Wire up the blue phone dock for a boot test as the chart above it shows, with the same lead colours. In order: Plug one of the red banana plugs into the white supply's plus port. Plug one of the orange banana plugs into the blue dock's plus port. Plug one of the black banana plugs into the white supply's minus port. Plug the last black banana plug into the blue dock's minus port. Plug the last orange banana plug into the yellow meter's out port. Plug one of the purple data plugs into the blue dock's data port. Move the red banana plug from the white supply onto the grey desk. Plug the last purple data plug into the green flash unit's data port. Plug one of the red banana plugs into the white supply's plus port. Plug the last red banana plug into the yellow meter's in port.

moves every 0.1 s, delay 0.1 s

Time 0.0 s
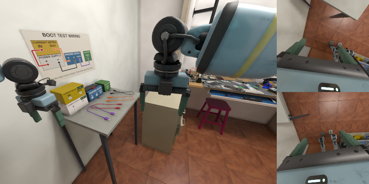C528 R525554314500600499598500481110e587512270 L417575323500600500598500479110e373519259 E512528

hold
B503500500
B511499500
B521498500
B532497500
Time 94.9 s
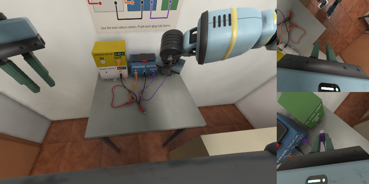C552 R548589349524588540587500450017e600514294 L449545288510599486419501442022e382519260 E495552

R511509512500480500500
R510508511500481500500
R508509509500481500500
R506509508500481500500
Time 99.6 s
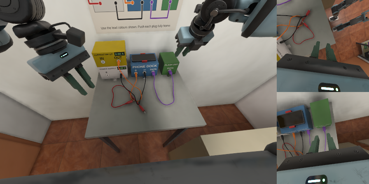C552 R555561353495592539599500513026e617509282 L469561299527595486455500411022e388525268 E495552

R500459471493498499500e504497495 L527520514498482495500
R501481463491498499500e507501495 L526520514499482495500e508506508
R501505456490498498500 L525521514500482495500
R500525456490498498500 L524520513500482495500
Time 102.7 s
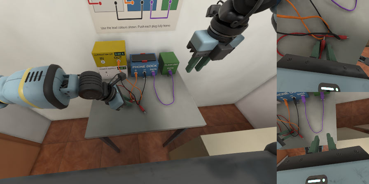C552 R555558319497598517598500519026e626512276 L496604315549584524544500410022e397546277 E495552

hold
hold
hold
hold
L499485501500499500500
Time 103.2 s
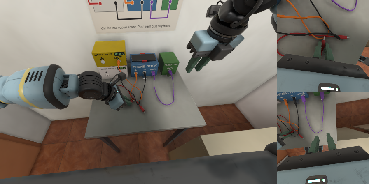C552 R555558319497598517598500519026e626512276 L496604315549584524544500410011e397546277 E495552

L497469502500497500500
L494463503500492500500
L491467504500486500500
L488470507500482500500e497481497
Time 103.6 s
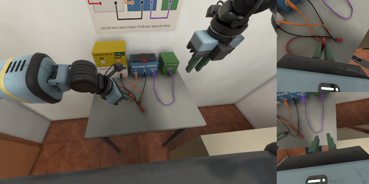C552 R555558319497598517598500519026e626512276 L494592316547584528551500414011e395541276 E495552

L485473509500482500500e496482496
L483477511500482500500e497485496
L481482513500482500500
L480486516500482500500
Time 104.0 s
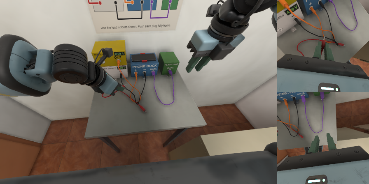C552 R555558319497598517598500519026e626512276 L487580320538584540573500431011e393533274 E495552

L479490518500482500500
L478494521500482500500
L478498523500482500500
L478503524500482500500
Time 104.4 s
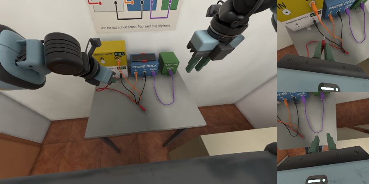C552 R555558319497598517598500519026e626512276 L479577327527584547587500450011e392531273 E495552

L479507525500482501500e503500503
L480512525501482501500e506502505
L481515524501482500500e507506506
L483520522500482500500e508508507
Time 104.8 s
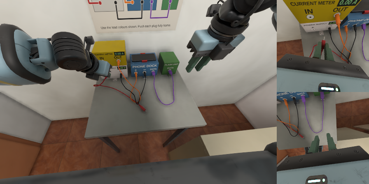C552 R555558319497598517598500519026e626512276 L469580339511584553598500479011e393531274 E495552

L486525519500483500500e511511509
L490528515501484500500e511514509
L493528511501485500500e512514509
L495522506500491500500
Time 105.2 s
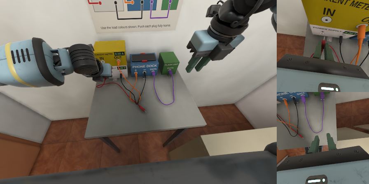C552 R555558319497599517598500519026e626512276 L463590346499584555600500501011e397536278 E495552

L498514502500497500500
L499508501
L500503500
hold
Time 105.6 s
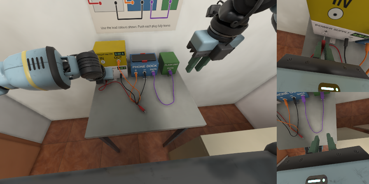C552 R555558319497598517598500519026e626512276 L462597348495584555600500510011e399540279 E495552

L500501500
hold
hold
hold
L500500504500499500500
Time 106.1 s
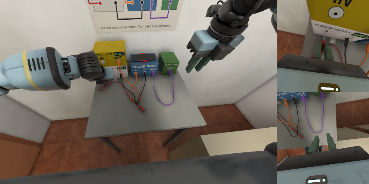C552 R555558319497598517598500519026e626512276 L462597348495584555600500510011e399540279 E495552

L499500507
L499501507
L499500507
L499500508
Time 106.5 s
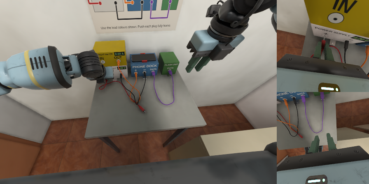C552 R555558319497598517598500519026e626512276 L462598350494584554599500511011e400540280 E495552

L499500510
L499500511
L498501514502500500500
L498501512
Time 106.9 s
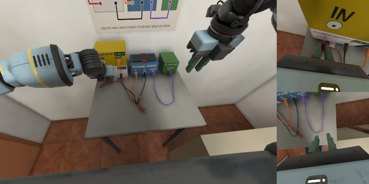C552 R555558319497598517598500519026e626512276 L462598353494584554599500511011e402541281 E495552

L498501512
hold
hold
hold
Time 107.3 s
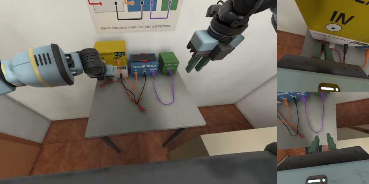C552 R555558319497598517598500519026e626512277 L462598354494584554599500511011e402541282 E495552

hold
L498502513
L498502515503500500500
L498502517504500500500
L498502518
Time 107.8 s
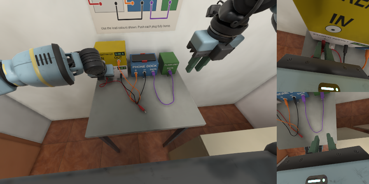C552 R555558319497598517598500519026e626512277 L461598355494584554599500511011e402541282 E495552

L498502517
hold
hold
L498502511503501500500e500498500
L499501506502501500500
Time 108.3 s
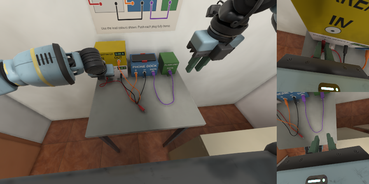C552 R555557319497598517598500519026e626512277 L461598355494584554599500511011e403541282 E495552

L499501503
L500500501501500500500
hold
L500500501501500500510
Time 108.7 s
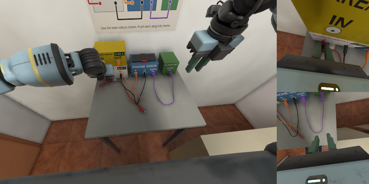C552 R555558319497598517598500519026e626512276 L461598354494584554599500511011e402540281 E495552

hold
hold
hold
hold
hold
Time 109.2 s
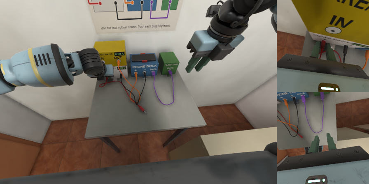C552 R555558319497598517598500519026e626512276 L461598354494584554599500511021e402540281 E495552

L502485496
L504469492
L508459490500504500500e495478496
L510460488499509500500e496478496
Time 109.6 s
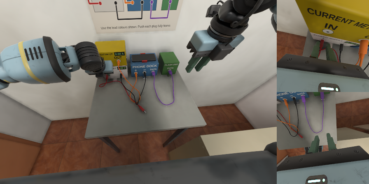C552 R555558319497598517598500519026e626512276 L463589352495584555600500510021e401538280 E495552

L511464489499513500500e493483494
L511470490499517500500e492486493
L511472490499519500500
L512471489499519500500
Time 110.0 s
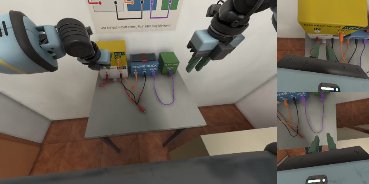C552 R555558319497598517598500519026e626512276 L467574347506584554599500488021e398530278 E495552

L513473488499518500500
L513473488499518500500
L514474488499519500500
R500500500 L515476487499519500500
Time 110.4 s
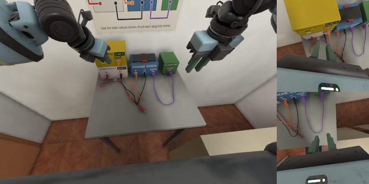C552 R555558319497599517598500519026e626512276 L473562341521585549592500461021e396526275 E495552

L515480487499518500500
L516481486499518500500e503492500
L516484486500518501500
L516487486500519501500
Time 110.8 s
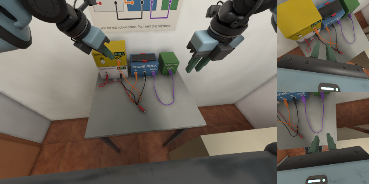C552 R555558319497599517598500519026e626512276 L480552335533585540578500437021e397522275 E495552

L516490486499519500500
L516494486499518500500
L516497485499518501500
L516501485499519501500
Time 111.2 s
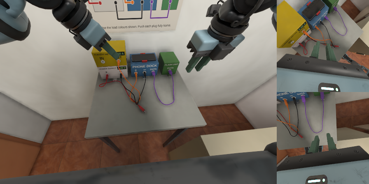C552 R555558319497598517598500519026e626512276 L487549329542586529557500418021e398522276 E495552

L516504486500519500500e506504505
L516508486500519500500
L516512485500519501500
L515515485499518501500
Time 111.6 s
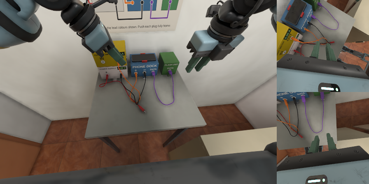C552 R555558319497598517598500519026e626512276 L494551323548586516531500405021e401524279 E495552

L514517486499518500500
L514520487500519500500
L514522487500519501500
L514524487500518501500
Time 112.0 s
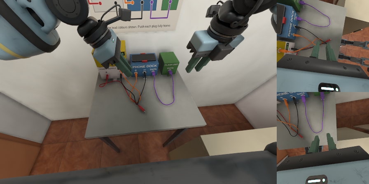C552 R555558319497598517598500519026e626512276 L499558317550587504507500400021e405530282 E495552

L512525488500518501500e510512506
L511526488500518501500
L511527489500519501500
L510528489500519501500
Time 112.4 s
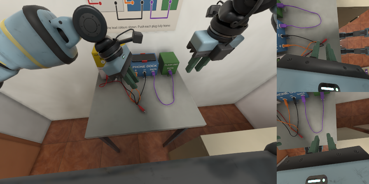C552 R555558319497598517598500519026e626512276 L505570311547587488476500403021e410536285 E495552

L509527491500518500500
L508525492500518500500
L507524492500519501500
L506523493500519501500e514509504
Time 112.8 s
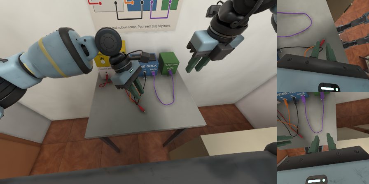C552 R555558319497598517598500519026e626512276 L509582308542588476450500413021e417544288 E495552

L504521494501518501500
L503519495501517501500
L502516497500514500500
L501512498500509500500
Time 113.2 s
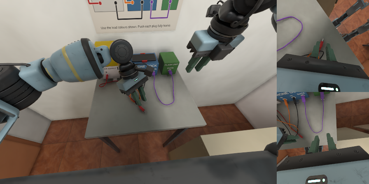C552 R555558319497598517598500519026e626512276 L511590305533588466429500430021e423548289 E495552

L501508499500504500500
L500504500
L500502500
hold
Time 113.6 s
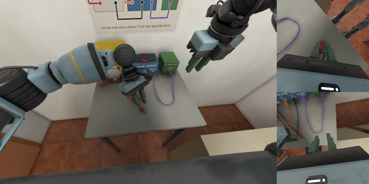C552 R555558319497598517598500519026e626512276 L511593305531588464425500434021e425550290 E495552

L500500500
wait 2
L500507500
L501515501
L501519501
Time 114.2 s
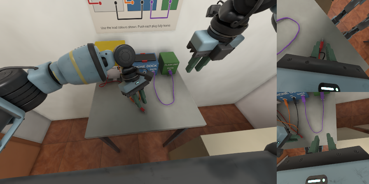C552 R555558319497598517598500519026e626512276 L511594305531588465425500434021e425551290 E495552

L500519500
L500516500
L500512500
L500506500
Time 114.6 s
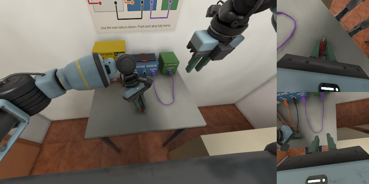C552 R555558319497598517598500519026e626512276 L511602305531588464425500434021e426555289 E495552

hold
L500501500501500500479
hold
L500501500500500500500
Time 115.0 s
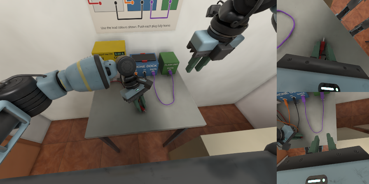C552 R555558319497598517598500519026e626512276 L511604305531588465425500434020e426556289 E495552

hold
hold
hold
L493489497500498500500e490491499
